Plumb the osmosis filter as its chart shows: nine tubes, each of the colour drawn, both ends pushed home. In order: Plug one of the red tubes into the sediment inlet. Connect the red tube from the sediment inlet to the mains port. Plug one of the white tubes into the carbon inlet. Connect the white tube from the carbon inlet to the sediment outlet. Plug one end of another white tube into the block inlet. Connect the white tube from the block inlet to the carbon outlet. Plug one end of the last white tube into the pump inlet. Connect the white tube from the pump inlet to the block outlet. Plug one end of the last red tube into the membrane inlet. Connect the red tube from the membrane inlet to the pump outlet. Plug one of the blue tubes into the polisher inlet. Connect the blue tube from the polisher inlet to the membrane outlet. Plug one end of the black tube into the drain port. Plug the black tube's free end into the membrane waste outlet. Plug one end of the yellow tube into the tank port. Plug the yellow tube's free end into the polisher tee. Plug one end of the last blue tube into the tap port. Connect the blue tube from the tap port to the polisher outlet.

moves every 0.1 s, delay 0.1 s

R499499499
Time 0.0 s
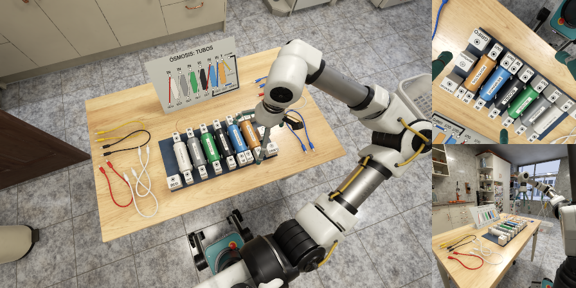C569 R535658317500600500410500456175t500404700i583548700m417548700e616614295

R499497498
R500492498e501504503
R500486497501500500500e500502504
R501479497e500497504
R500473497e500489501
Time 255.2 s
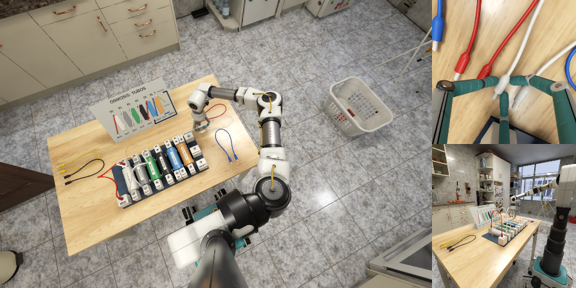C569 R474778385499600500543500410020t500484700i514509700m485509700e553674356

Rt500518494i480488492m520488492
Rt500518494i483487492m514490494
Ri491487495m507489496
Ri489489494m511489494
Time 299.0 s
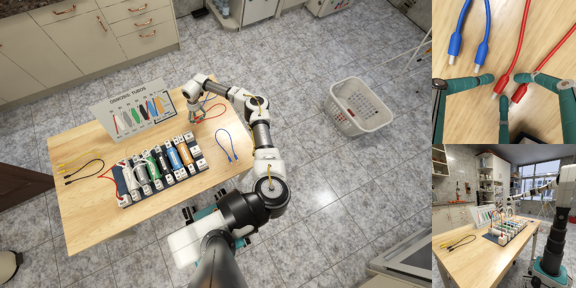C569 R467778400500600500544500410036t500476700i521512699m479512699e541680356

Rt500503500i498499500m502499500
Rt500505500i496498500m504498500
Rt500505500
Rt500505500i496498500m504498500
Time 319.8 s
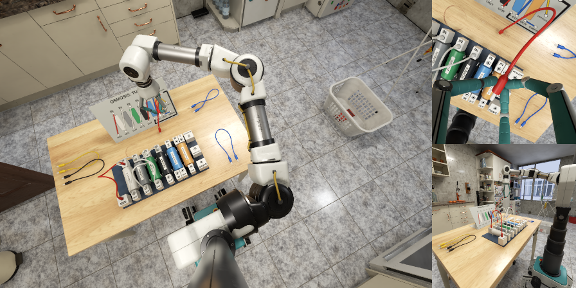C569 R434698366501600500590499543008t500483699i505504697m494505697e522624354

R498559492
R497559491
R497559489
R497558490502500501500
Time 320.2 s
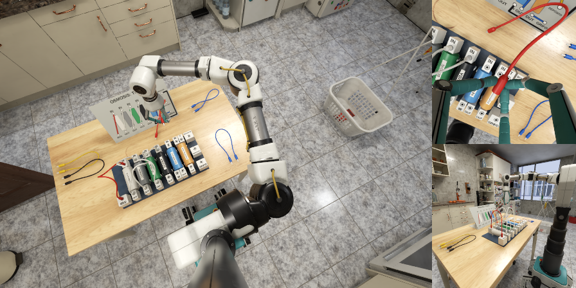C569 R433718364501600500590499543008t500483699i505504697m494505697e521632356

R497554489505501502500
R497548489508502502500
R498542488511503503500
R498537488514503504500
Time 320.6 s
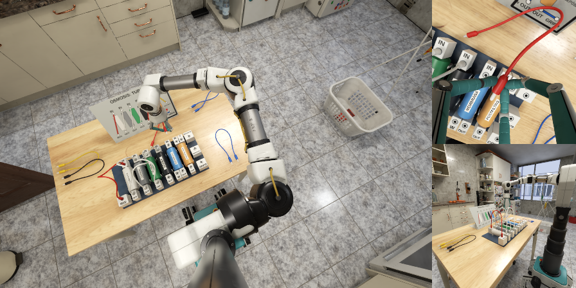C569 R433737361499600506591498541008t500483699i505504697m494505697e519640357

R498531488517504505500e490496497
R498525488520504506500
R498518488524505507500
R498513488526505508500
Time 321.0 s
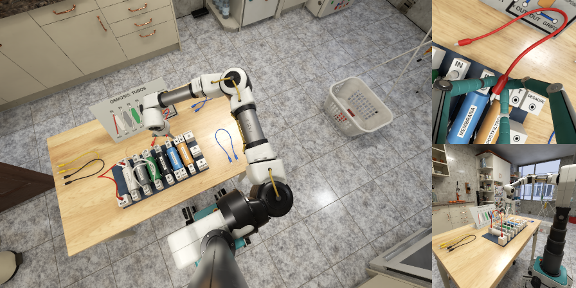C569 R432747359494597526593496536008t500483699i505504697m494505697e516640356

R498510488528506509500
R498509489528506510500
R498509490527506510500
R498509491525505510500
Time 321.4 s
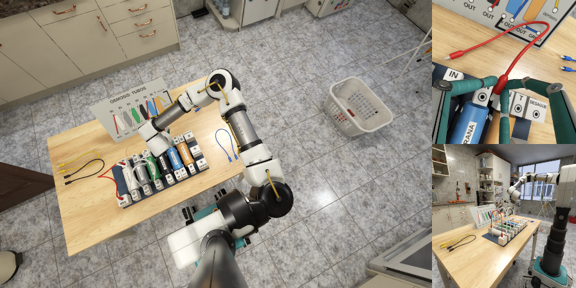C569 R431750358488583555596495529008t500483699i505504697m494505697e504636352

R498508492523505509500
R498507493520504508500
R498506494516503507500
R499506495513502505500
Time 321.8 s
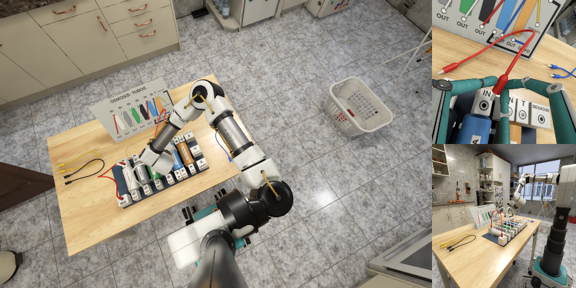C569 R430752357484565574597498523008t500483699i505504697m494505697e491642347

R499505496510501504500
R500504497507501502500
R499502498
hold
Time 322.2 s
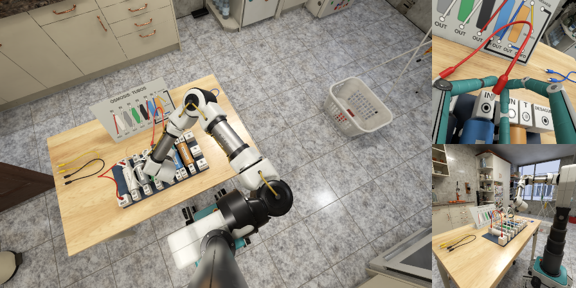C569 R430753357482556581598500521008t500483699i505504697m494505697e485647343

R500500499501500500500
hold
hold
hold
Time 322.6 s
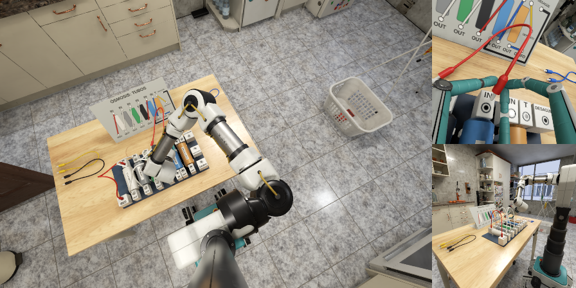C569 R430754357482555582598500521008t500483699i505504697m494505697e484648343

hold
hold
R500502494506500501500t500526490i493482494m505484496
R501506489511500501500t500527489i492481493m506483495
R501509485514500502500i493481493m505483495
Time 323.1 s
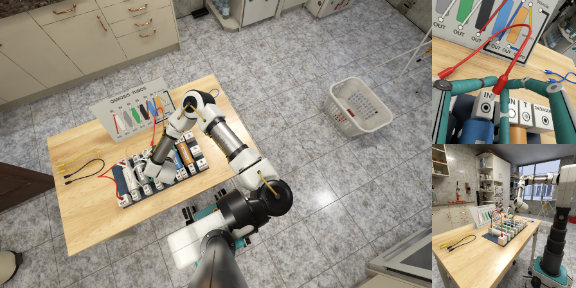C569 R430754356482552583598500521007t500483699i505504697m494504697e483649342

R501509486513500502500m504483495
R501509491509500501500
R501508497
R500507500502500500500
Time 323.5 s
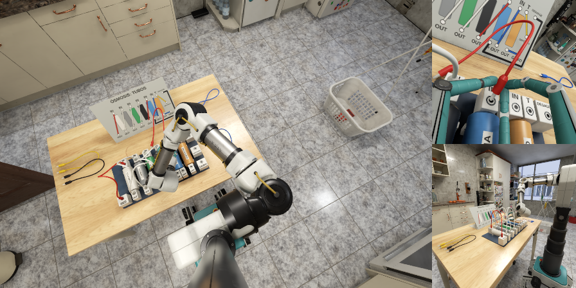C569 R431756353481541589598498521007t500483699i505504697m494504697e476657336

R500505501
hold
hold
hold
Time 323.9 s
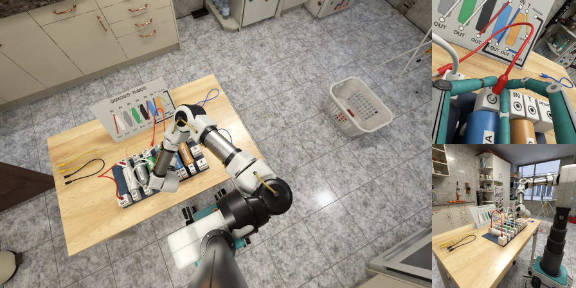C569 R431758354481540590598498521007t500483699i505504697m494504697e475659336

hold
Rt500528489i494481494m503483496
hold
hold
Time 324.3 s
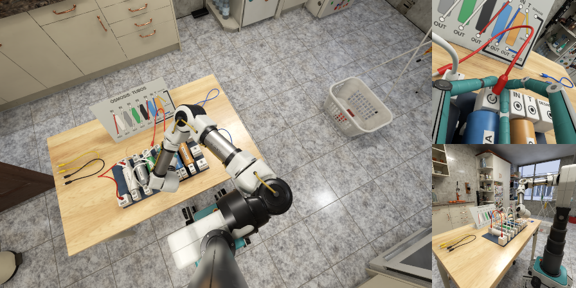C569 R431758354481540590598498521007t500483699i505504697m494504697e475659336

hold
hold
hold
hold
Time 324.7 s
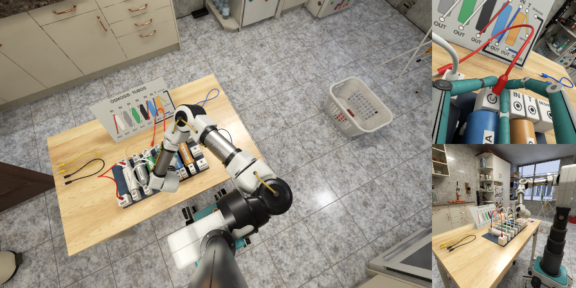C569 R431758354481540590598498521007t500483699i505504697m494504697e475659336

hold
R500499498
R500500497
R500500496499500500500
R501499495497500499500
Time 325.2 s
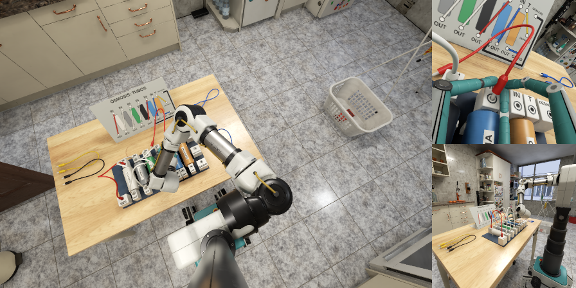C569 R431758354481540590598498521007t500483699i505504697m494504697e475659335

R501499494496500499500
R501499494495500499500
R501500494
hold
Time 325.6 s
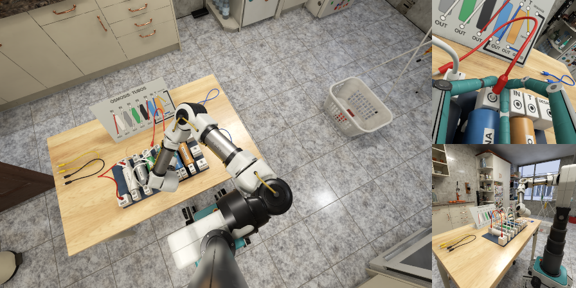C569 R431758353481543588598499521007t500483699i505504697m495504697e476658336

Rt500519494i480494491m520489490
Rt500513497i482496493m517496493
Rt500515495i481493491m519494491
Rt500495503i502502503m500502503
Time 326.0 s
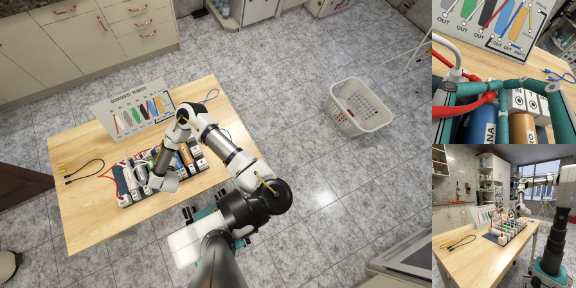C569 R432759352482545588598499521000t500494696i504501696m495501697e476658337

Rt500498503
Ri501501503
Rt500503501i497499501m504499500
Rt500505500m505498500
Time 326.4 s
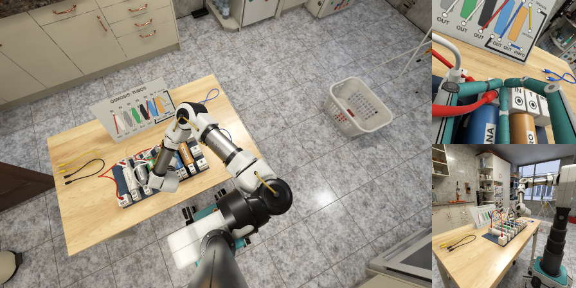C569 R432759352482545588598499521001t500492699i506503699m494503700e476658337

R499499498t500498500i503502500m497502500
R498500497
R497501496
R497501496t500496500i503502500m496502500
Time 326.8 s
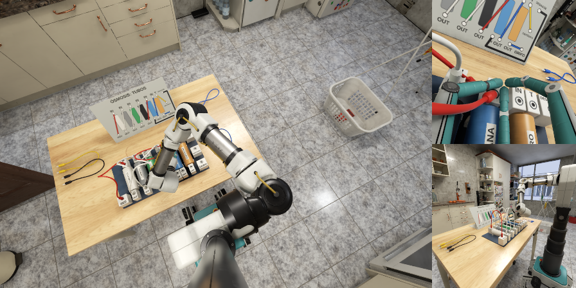C569 R431759351482545588598499521006t500490700i508505700m492505700e476658337

R498500496t500496500i503502500m496502500
R499498496t500495500i504503500m494503500
R499497496i503502500m494502500
R498496495t500495500i504503500m491503500
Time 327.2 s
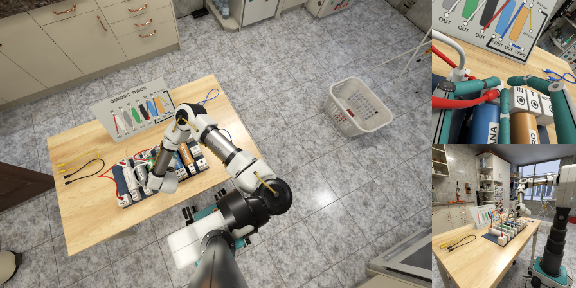C569 R431759351482545588598498521014t500486700i512507700m490508699e476659336

R498496495t500497500m491502500
R499496495t500495500i505503500m489503500
R500496494
R500496493t500495500i505502500m488502501
